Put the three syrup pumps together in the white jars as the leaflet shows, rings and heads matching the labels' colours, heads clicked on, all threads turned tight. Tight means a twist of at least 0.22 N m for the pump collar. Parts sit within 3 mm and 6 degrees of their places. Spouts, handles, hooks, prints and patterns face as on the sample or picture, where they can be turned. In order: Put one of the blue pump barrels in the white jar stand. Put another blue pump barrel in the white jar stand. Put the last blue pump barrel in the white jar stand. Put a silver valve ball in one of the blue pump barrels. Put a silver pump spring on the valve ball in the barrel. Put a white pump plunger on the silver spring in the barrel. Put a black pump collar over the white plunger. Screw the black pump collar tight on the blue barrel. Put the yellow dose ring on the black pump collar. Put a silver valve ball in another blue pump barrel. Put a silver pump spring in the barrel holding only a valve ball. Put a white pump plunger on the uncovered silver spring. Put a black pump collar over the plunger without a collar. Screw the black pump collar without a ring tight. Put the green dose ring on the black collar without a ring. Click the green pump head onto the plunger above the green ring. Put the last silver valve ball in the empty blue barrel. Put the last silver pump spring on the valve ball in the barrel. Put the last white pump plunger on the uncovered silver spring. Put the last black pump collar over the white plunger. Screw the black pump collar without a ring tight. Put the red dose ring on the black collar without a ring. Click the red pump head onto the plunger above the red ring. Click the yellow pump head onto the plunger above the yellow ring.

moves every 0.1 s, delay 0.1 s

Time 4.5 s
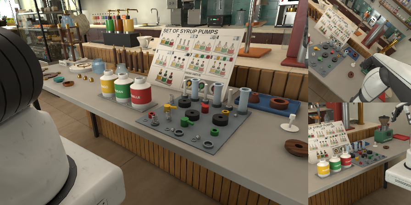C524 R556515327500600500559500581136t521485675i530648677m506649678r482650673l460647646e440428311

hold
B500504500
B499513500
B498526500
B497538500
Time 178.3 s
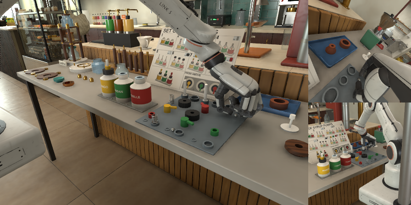C524 R562585400499600500587501450007t525546655i525588657m509562606r486557594l470555584e452464376

R499503500
R498504500
R499499500
hold
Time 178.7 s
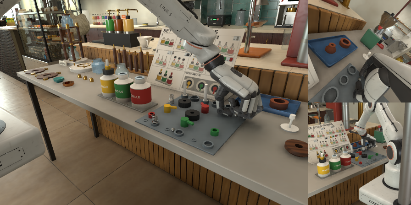C524 R562586400500600500587500450007t525546654i525587655m509562606r486557594l470555584e452464376

hold
R498499500i499500501
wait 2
Rt500504500i501496500
Rt500505500i501495500
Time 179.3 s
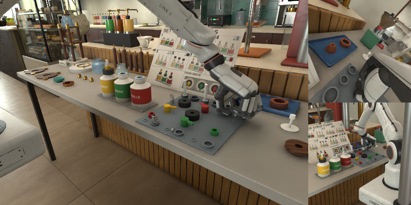C524 R562586400500600500587500450007t525546655i525587657m509562606r486557594l470555584e452464376

Ri501495500
Rt500503500i500495500
Rt500502500i500495500
Rt500498500i499500500
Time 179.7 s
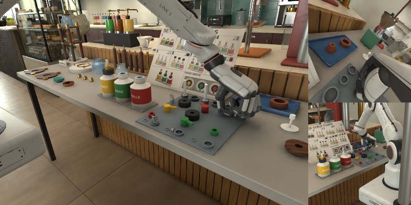C524 R562586400499600500587501450000t525551655i526582656m509561606r486557594l470555584e452464376

Rt500500499i500499499m500500498r500500498l500500499
Rm500500496r500500496l500501497
R499499500t500503499i500498499m500499495r500500496l500500496
Ri500498500m500500495r500500496l501501496
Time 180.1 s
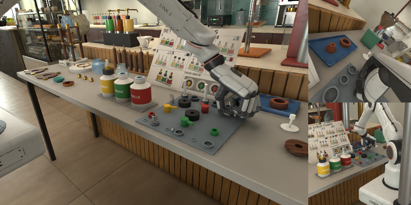C524 R562586400499600500587501450000t525550654i526581656m509562603r486557591l470556582e452464376

Rr500501496l500501497
Rm500501497
Rr499501498
hold
hold
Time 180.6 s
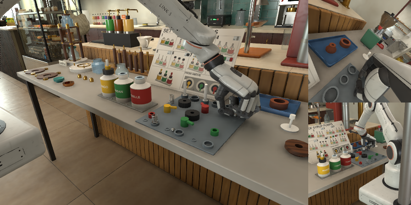C524 R562586400499600500587501450000t524551654i526580656m509562597r486558587l469557578e452464376

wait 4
R499496499
R499493500
R499489500
R497488501i500498500r500501499
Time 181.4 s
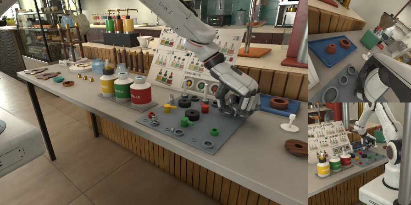C524 R562585400499600500587501450000t525552654i526580656m509562597r486558587l469557578e452463376

R491483504t500501500
R485479508t500501501m500500508r500499507l501498506
R488484506t500504501i501495500
R495495501
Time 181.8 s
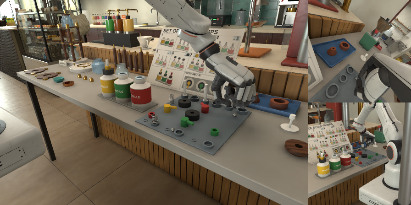C524 R558577402500600500587500450000t525553654i526578656m509561602r486557590l470555582e448459375

Rt499505500
R499499500500500500500t500500499i500499500
Rt500502499i500497499m500500498r500500498l500501499
R499499500m500500496r500501496l501501497
